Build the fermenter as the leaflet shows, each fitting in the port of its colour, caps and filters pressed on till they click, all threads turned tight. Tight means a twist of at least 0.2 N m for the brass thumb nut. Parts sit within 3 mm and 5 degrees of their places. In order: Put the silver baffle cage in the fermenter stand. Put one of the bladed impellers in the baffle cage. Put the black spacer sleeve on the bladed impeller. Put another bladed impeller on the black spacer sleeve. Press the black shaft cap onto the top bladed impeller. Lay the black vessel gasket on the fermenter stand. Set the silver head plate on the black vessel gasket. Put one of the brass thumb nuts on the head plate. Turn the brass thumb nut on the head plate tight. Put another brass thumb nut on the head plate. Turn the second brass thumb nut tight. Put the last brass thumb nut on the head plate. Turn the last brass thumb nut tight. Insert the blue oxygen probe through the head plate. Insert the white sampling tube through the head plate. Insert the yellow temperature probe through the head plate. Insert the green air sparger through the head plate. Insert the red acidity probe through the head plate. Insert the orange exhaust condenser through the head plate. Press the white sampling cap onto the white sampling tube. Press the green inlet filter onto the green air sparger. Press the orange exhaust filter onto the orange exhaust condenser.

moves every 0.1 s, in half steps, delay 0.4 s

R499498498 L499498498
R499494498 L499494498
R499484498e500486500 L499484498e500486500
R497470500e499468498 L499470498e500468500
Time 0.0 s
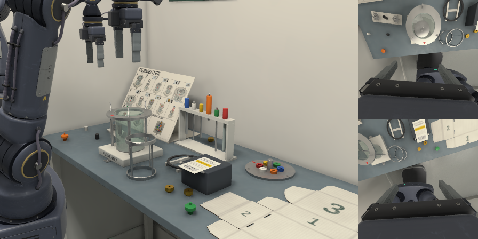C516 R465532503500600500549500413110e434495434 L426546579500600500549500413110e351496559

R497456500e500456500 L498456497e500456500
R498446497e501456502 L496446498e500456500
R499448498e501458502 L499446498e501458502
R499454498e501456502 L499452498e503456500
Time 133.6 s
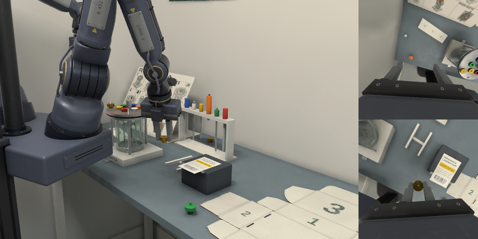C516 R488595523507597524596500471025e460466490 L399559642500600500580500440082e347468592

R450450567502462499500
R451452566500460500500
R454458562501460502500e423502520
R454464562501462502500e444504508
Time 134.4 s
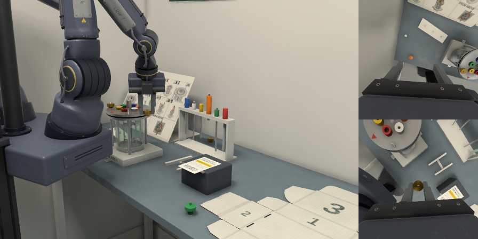C516 R472579546496597525599500515025e430461515 L399559642500600500580500440082e347468592

R453502565501466502500e513502522
R465510547503472500500e517502527
R480518527503480500500e516502530
R492518513503486500500e516502530
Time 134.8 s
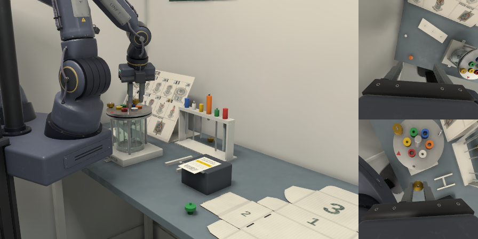C516 R461575562490597523591500541025e422462516 L399559642500600500580500440082e347468592

R498516504500490500500e515502521
R499510498e511502512
Re505502504
R500500497
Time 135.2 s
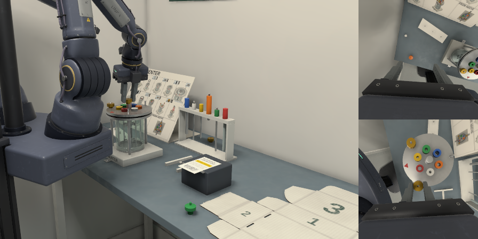C516 R454577571485597521582500557025e424462522 L399559642500600500580500440082e347468592

hold
hold
hold
hold
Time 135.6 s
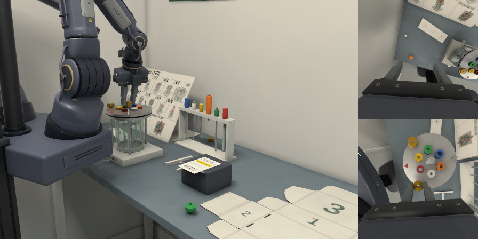C516 R454579571485597520580500560025e426463525 L399559642500600500580500440082e347468592

R499500498
R499504498
R499506498
R500508497
R500510497
R499510498
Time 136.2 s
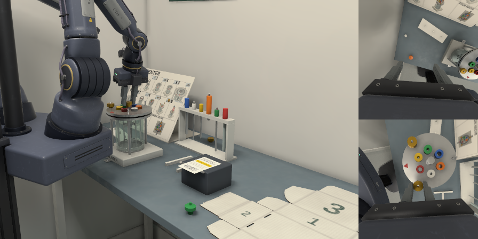C516 R454580572485597520580500560025e427463525 L399559642500600500580500440082e347468592

R499510498
R499510498
R500508497
R500508497
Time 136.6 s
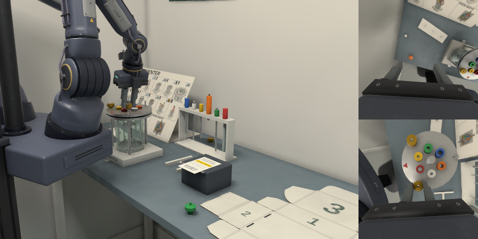C516 R454582572485597520580500560025e428463527 L399559642500600500580500440082e347468592

R499510498
R499510498
hold
hold
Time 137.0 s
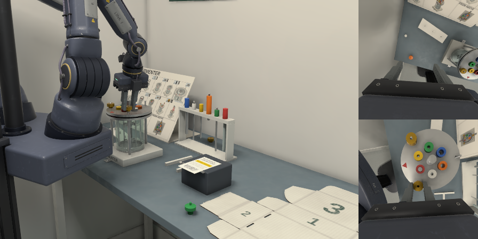C516 R454584572485597520580500560025e429463529 L399559642500600500580500440082e347468592

R500500497500500500510
R500500497500500500507
hold
hold
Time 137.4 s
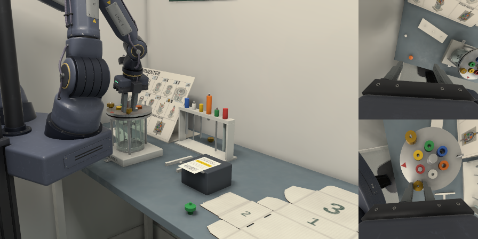C516 R454586572485597520580500560025e431464531 L399559642500600500580500440082e347468592

hold
R499500498495500496500
R499500498490500493500
R499500498482500486500
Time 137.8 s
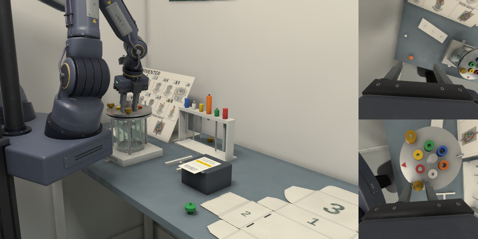C516 R454586572485597520580500560035e431464531 L399559642500600500580500440082e347468592

R499500498477500482500
R499502498478500483500
R499502498485500489500
R500500497491500494500
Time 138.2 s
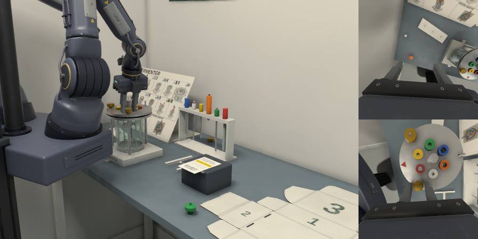C516 R454586571488598515580500560032e427465533 L399559642500600500580500440082e347468592

R500498497495500496500
hold
R499500498499500498500
R502500499500500500468
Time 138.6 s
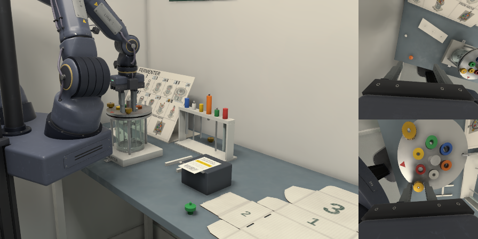C516 R454586572499600502580500560032e413470539 L399559642500600500580500440082e347468592

hold
hold
hold
hold
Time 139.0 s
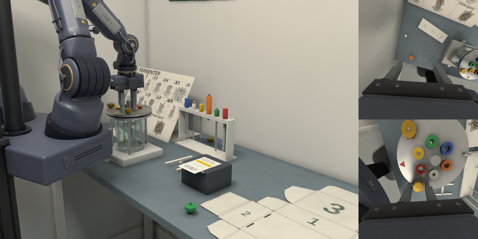C516 R454586572500600500580500560032e410471540 L399559642500600500580500440082e347468592

hold
hold
hold
R499498498500542500500e470518514
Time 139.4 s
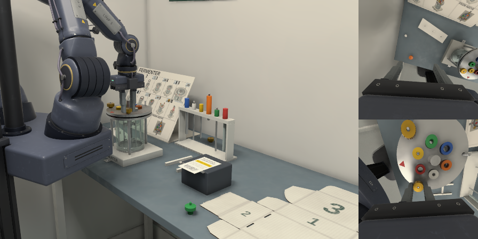C516 R454586572500600500580500560025e410471540 L399559642500600500580500440082e347468592

R499500498500586500500
R499500498500604500500
R499500498500606500500
R499500498500608500500e445548529
R499500498500608500500
R499500498500608500500
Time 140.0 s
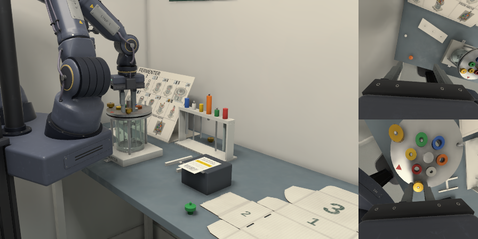C516 R454586572500600500594500534025e405474543 L399559642500600500580500440082e347468592

R499498498500606500500
R499498498500606500500e479526515
R499498498500606500500e493510507
R499500498500606500500e498504504
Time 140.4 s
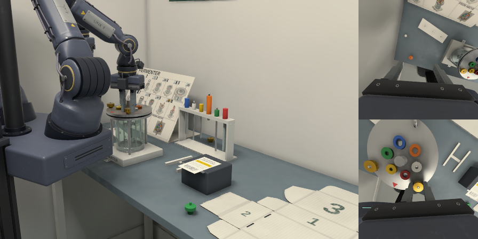C516 R454586572500600500591500458025e394483548 L399559642500600500580500440082e347469592

R499500498500606500500e501502502
R499498498500608500500e504498499
R499498498500606500500e506496498
R499498498500608500500e502500499
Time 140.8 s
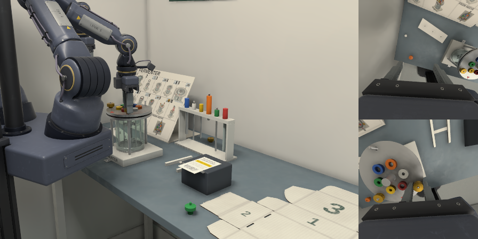C516 R454587572500600500535500406025e389489551 L399559642500600500580500440082e347468592

R499500498500606500500e501502502
R499500498501604502500e501502502
R499500498501606502500e500502503
R499500498500606500500e501500502
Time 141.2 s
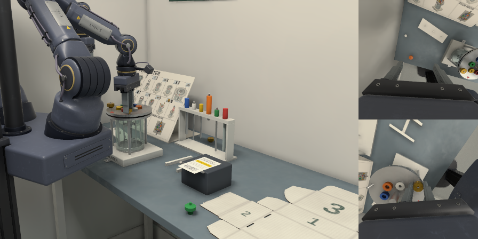C516 R454587571501600500460500408025e389489551 L399559642500600500580500440082e347468592

R499498498500608500500e504496499
R499498498500608500500e506494498
R499500498500608500510e498504504
R499500498500606500507
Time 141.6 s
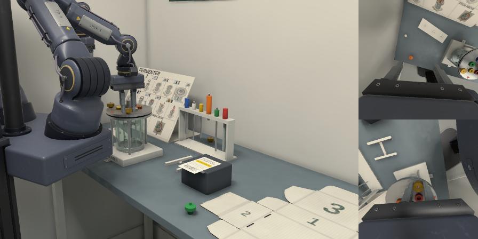C516 R454587571500600500407500462025e389489551 L399559642500600500580500440082e347469592

R499498498500598500500
R499498498500564500500
hold
R500500497
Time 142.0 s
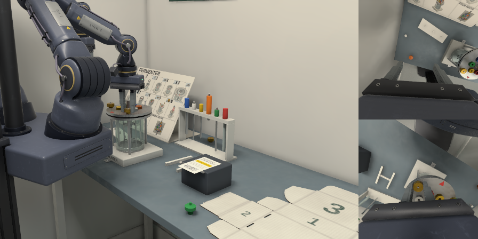C516 R454587571500600500408500539025e389489552 L399559642500600500580500440082e347468592

R500500497500492500500e509488496
R500500497500454500500e534452478
R500500497501412502500
R500498497501392502500
